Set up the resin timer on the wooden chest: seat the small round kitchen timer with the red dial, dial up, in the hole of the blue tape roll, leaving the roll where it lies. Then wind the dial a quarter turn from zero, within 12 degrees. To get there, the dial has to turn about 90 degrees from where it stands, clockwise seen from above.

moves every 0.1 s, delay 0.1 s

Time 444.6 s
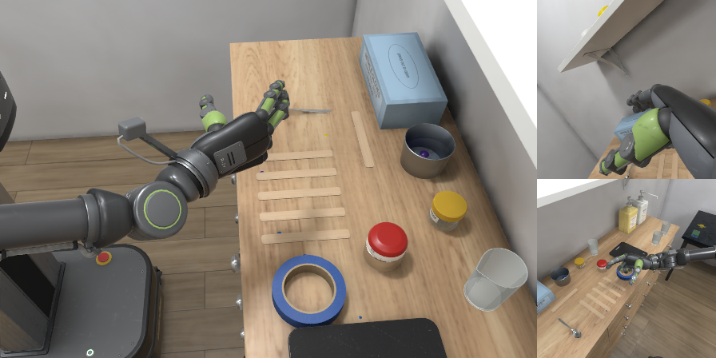C552 R492614372502517599599486501083t516498613i526600610m507602614r488546564l474544558e399584302

R529519469490515507500
R529519470490515506500
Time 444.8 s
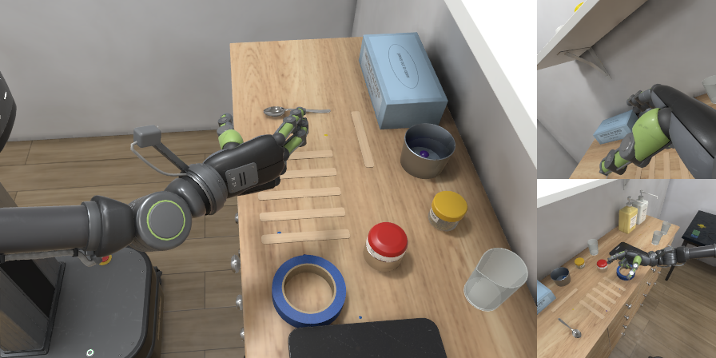C552 R499618364511524596599491490083t516498613i526600610m507602614r488546564l474544558e400582303

R529520470490515506500
R529521469490515506500
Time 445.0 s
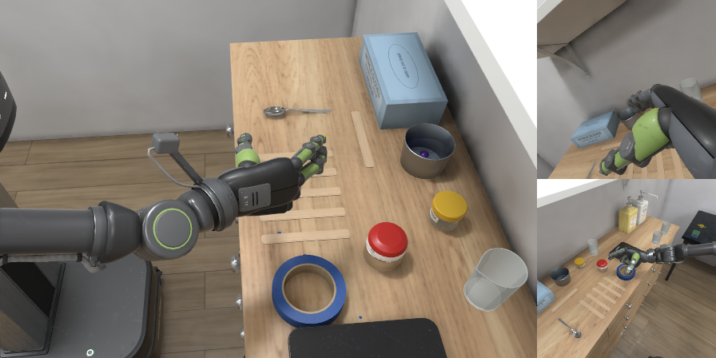C552 R505622358520532593598495480083t516498613i526600610m507602614r488546564l474544558e402581305

R529522470490515506500
R530523470490515506500
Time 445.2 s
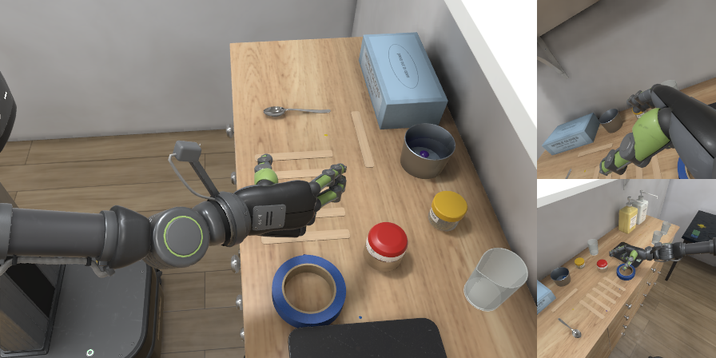C552 R512627350529539587595497470083t516498613i526600610m507602614r488546564l474544558e405581307

R530524470490515506500
R529524470490515506500
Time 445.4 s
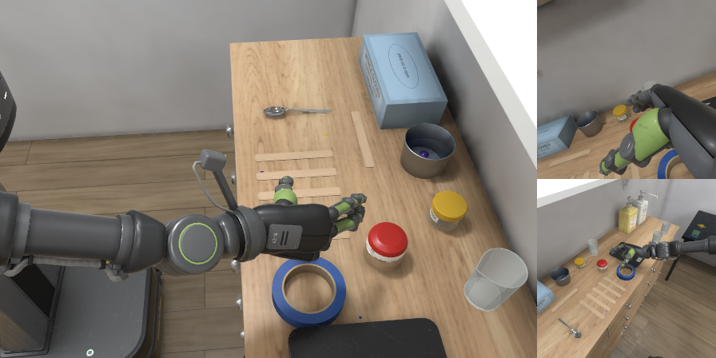C552 R519633343536547581592499460083t516498613i526600610m507602614r488546564l474544558e409581309

R527523471491514506500
R523519477492512505500
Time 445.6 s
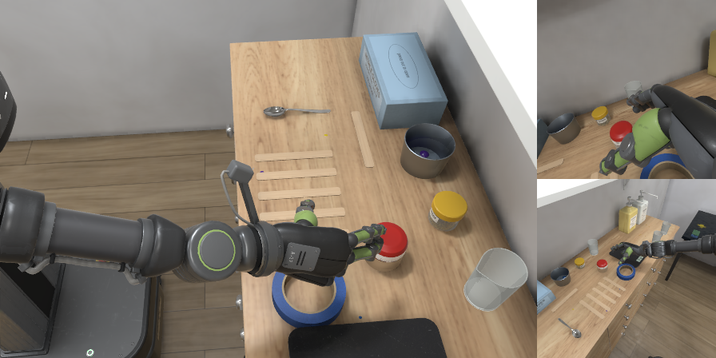C552 R526638336542554573587500450083t516498613i526600610m507602614r488546564l474544558e414582312

R517515484494509504500
R509508491496505502500
